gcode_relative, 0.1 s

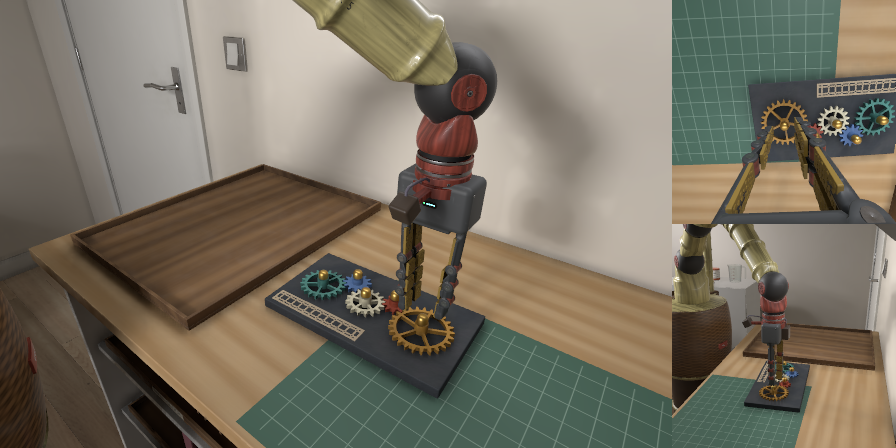R 675 -343 921, 0 0 -100, -29 96 0, 34. Camera 316 -639 1277, 51 72 -48, 82 -57 0

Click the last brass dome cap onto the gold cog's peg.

G91 G1 X-2.1 Y-9.4 Z12.0
